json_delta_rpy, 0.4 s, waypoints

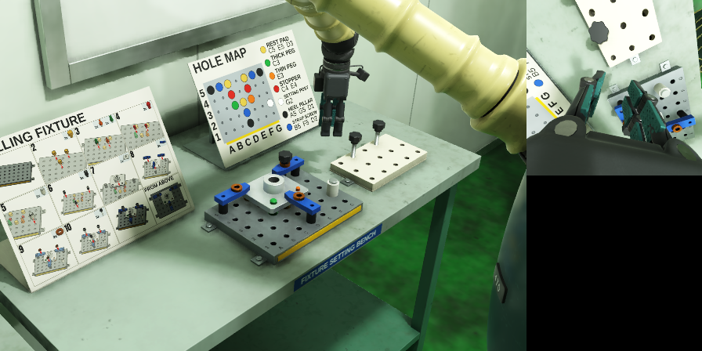R 436 -727 143, 0 -1 -100, -12 99 -1, 41. Camera 488 776 913, 6 -85 -53, -100 -9 3

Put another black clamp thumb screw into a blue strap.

{"arm": {"position": {"x": -62.2, "y": -50.1, "z": -3.9}, "rotation": {"roll": -0.3, "pitch": 0.0, "yaw": 11.6}}}
